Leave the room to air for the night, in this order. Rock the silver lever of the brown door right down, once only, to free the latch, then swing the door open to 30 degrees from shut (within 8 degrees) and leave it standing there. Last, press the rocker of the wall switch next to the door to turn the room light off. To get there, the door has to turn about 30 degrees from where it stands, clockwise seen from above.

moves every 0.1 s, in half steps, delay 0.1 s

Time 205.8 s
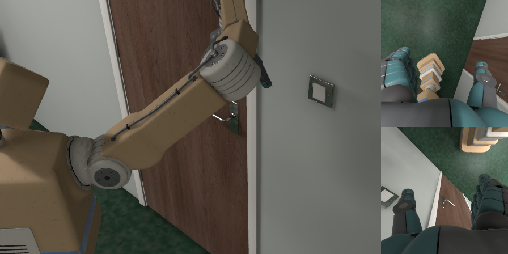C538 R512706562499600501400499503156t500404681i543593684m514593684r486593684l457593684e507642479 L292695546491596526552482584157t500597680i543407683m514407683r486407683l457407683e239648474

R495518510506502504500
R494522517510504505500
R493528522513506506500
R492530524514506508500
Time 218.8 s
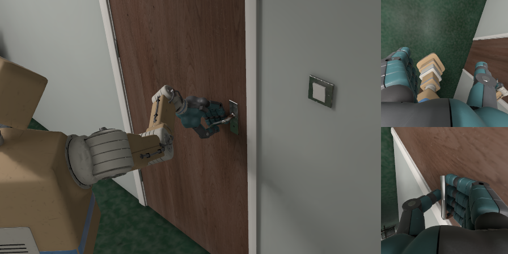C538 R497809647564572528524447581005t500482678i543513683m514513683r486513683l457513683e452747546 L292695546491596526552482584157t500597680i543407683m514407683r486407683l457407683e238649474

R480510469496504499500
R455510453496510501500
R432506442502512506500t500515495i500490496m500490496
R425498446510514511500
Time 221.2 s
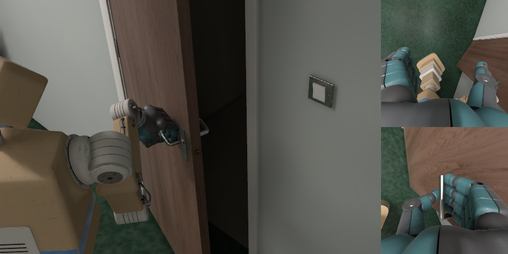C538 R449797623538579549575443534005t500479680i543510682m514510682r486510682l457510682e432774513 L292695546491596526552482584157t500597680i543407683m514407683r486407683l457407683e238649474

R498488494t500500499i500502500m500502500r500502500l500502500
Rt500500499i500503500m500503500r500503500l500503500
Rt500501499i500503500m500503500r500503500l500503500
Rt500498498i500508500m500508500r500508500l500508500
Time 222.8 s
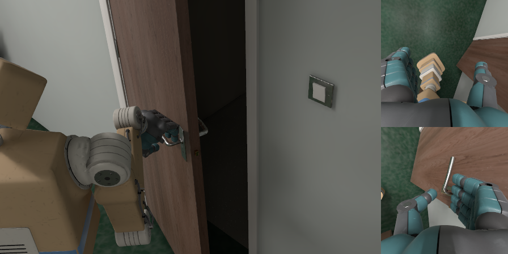C538 R449786597521579557557442559036t500467680i543529683m514529683r486529683l457529683e439781492 L292695546491596526552482584157t500597680i543407683m514407683r486407683l457407683e238649474

R546498434496464495500
R554500450494462494500
R558500460494462494500
R560496465494464494500
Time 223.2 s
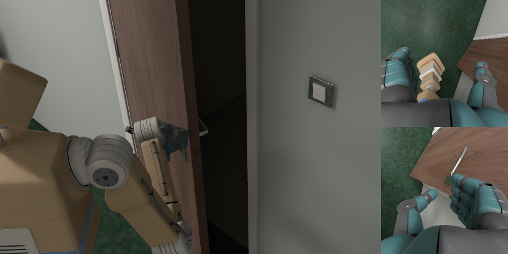C538 R460786585509580559536442573036t500467680i543529683m514529683r486529683l457529683e474775478 L292695546492596526552482584157t500597680i543407683m514407683r486407683l457407683e238649474

R562494471495464493500
R566492478495462493500
R569492485496462495500
R575488496496464495500
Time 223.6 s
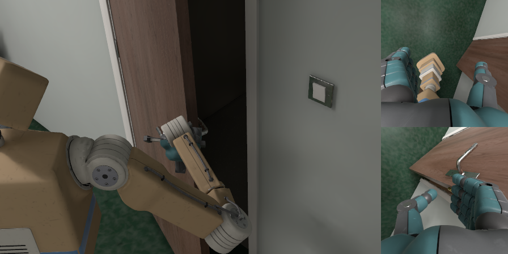C538 R474785581497582558510443581036t500467680i543529683m514529683r486529683l457529683e508746468 L292695546491596526552482584157t500597680i543407683m514407683r486407683l457407683e238649475

R580484505498464494500
R588480519500464494500
R594474532502466495500
R595468544505468496500
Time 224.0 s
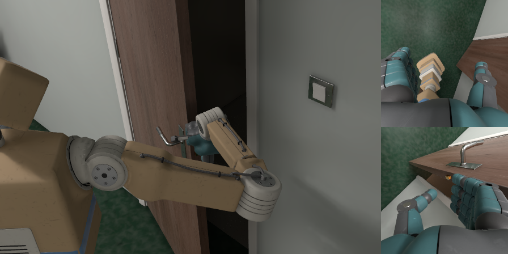C538 R492782585484582554485444581036t500467680i543529683m514529683r486529683l457529683e521718469 L292695546491596526552482584157t500597680i543407683m514407683r486407683l457407683e238649474

R586464556506470498500
R566462572509470501500
R540462581511468502500
R502464580513470500500
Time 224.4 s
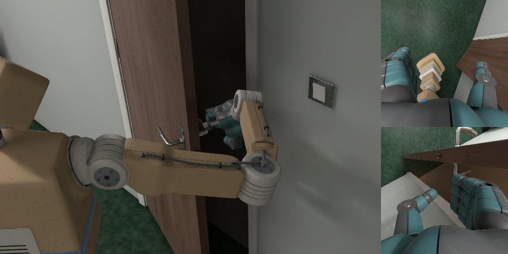C538 R507776598472579554470439573036t500467680i543529683m514529683r486529683l457529683e520720478 L293695546491596526552482584157t500597680i543407683m514407683r486407683l457407683e238649474

R471468572513474500500
R460474553510478498500
R459480534508484499500
R463488509504492499500
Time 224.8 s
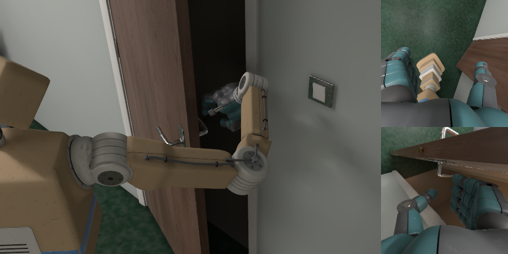C538 R500770614460575553456433560036t500467680i543529683m514529683r486529683l457529683e514730497 L292695547491596526552482584157t500597680i543407683m514407683r486407683l457407683e238650475

R464494488
R461498476500504500500
R458496473503506501500
R443496465501508502500
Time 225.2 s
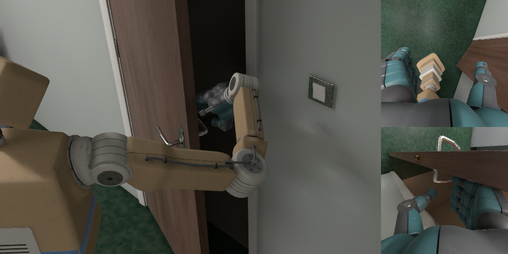C538 R493769611461574554457433561036t500467680i543529683m514529683r486529683l457529683e514731493 L293695546491596526552482584157t500597680i543407683m514407683r486407683l457407683e238649475

R432496459500510500500
R428496460500510500500i500501501
R429496464502508499500
R442498470502508499500
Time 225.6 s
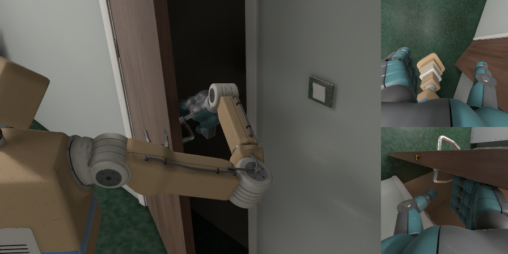C538 R478769603466574558462433564036t500467680i543529683m514529683r486529683l457529683e516731484 L292695546491596526552482584157t500597680i543407683m514407683r486407683l457407683e238649475

R452498475500506500500
R461498480498506501500
R466498483
R469498484501504502500
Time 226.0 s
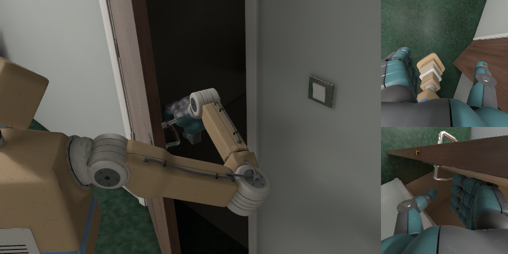C538 R469769599469575559465433566036t500467680i543529683m514529683r486529683l457529683e514735482 L292695546491596526552482584157t500597680i543407683m514407683r486407683l457407683e238649474

R474496486
R486496490
hold
hold
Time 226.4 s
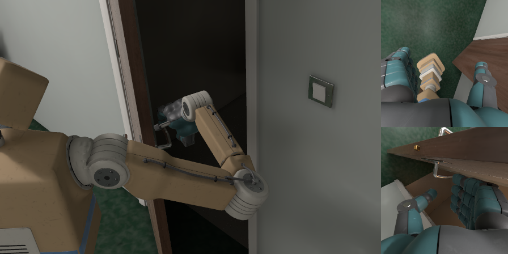C538 R466769597469574560466433566036t500467680i543529683m514529683r486529683l457529683e513736481 L292695546491596526552482584157t500597680i543407683m514407683r486407683l457407683e238649474

hold
hold
hold
R497498497
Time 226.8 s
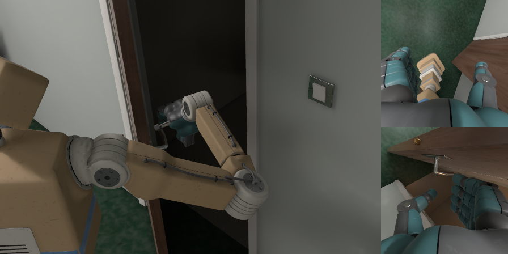C538 R466769597469574560466433566036t500467680i543529683m514529683r486529683l457529683e513736481 L292695546491596526552482584157t500597680i543407683m514407683r486407683l457407683e238649474

hold
hold
hold
R512492493497510497500
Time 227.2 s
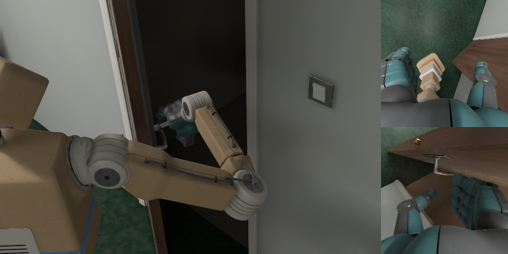C538 R465769597469574560466433566036t500467680i543529683m514529683r486529683l457529683e513737481 L292695546491596526552482584157t500597680i543407683m514407683r486407683l457407683e238649474

R526486489494518496500
R536480483494524494500
R544478480493528492500
R547476478493532492500
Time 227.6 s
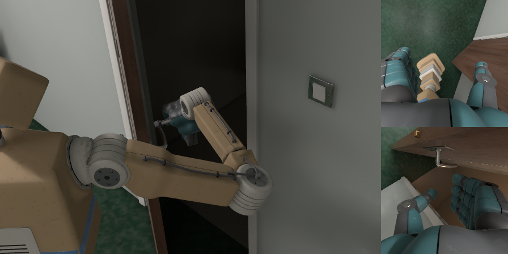C538 R473766594483578560476438575036t500467680i543529683m514529683r486529683l457529683e517729480 L292695546491596526552482584157t500597680i543407683m514407683r486407683l457407683e238649474

R550476480494534494500
R552476479494534494500
R551476477495534493500
R549476478495536493500
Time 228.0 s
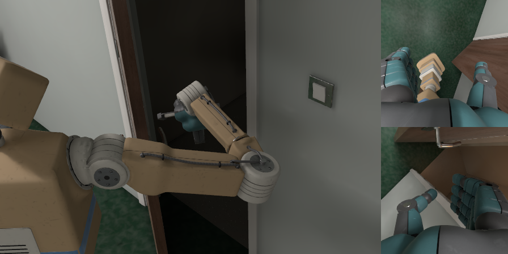C538 R485762590502582558494442581036t500467680i543529683m514529683r486529683l457529683e521717479 L292695546491596526552482584157t500597680i543407683m514407683r486407683l457407683e238649474

R551476477496536495500
R551476477498536494500
R551476475500536494500
R551474475500536494500
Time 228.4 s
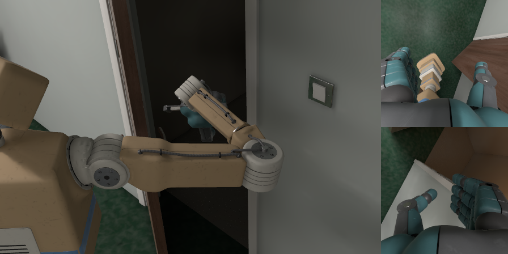C538 R497758586521582553514444581036t500467680i543529683m514529683r486529683l457529683e523708478 L292695546491596526552482584157t500597680i543407683m514407683r486407683l457407683e238649474

R551474475500536494500
R551476475501536496500
R552476473502536495500
R552476473502536495500
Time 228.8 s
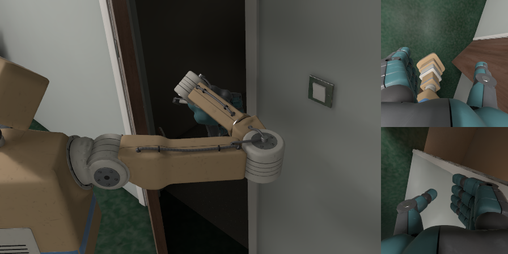C538 R509753581538581545534442574036t500467680i543529683m514529683r486529683l457529683e524700479 L292695546491596526552482584157t500597680i543407683m514407683r486407683l457407683e238649474

R552474473504536492500
R552474473505534492500
R552474473505534492500
R553474470507534491500
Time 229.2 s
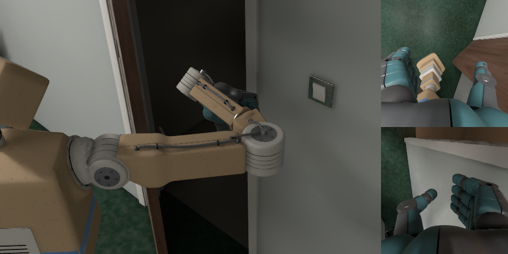C538 R521748575553577536549438561036t500467680i543529683m514529683r486529683l457529683e524696479 L292695546491596526552482584157t500597680i543407683m514407683r486407683l457407683e238649474

R553474470507534491500t500497500i500504500m500504500r500504500l500504500
R553474470509534490500t500494500i500507500m500507500r500507500l500507500
R553472470509534490500t500494500
R554472468510534488500
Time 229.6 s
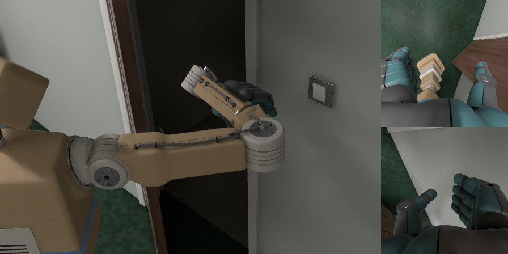C538 R533744570566571525559431542045t500463680i543535683m514535683r486535683l457535683e524693478 L292695546491596526552482584157t500597680i543407683m514407683r486407683l457407683e238649474

R554472468510532486500
R554474468510532486500
R554474468512532485500
R552474468512530485500
